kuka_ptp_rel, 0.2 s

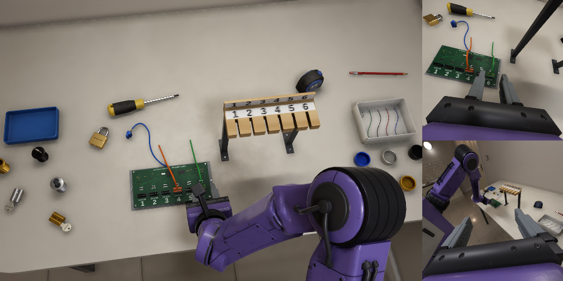R joints 153 35 37 111 51 -58 99, 427 13 432, -12 94 -31, 99 11 -4, 94. L joints 127 15 -47 133 -42 64 -160, 324 573 83, 55 47 -69, 66 -75 2, 34. Torso joints 757. Camera 107 440 989, 35 19 -92, 52 -86 2

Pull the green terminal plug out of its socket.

R: PTP_REL {A1 -0.19, A2 0.01, A3 -0.05, A4 -0.14, A5 -0.01, A6 -0.13, A7 -0.04}
L: PTP_REL {A1 -3.35, A2 -1.11, A3 0.48, A4 -0.53, A5 -0.01, A6 3.21, A7 0.07}
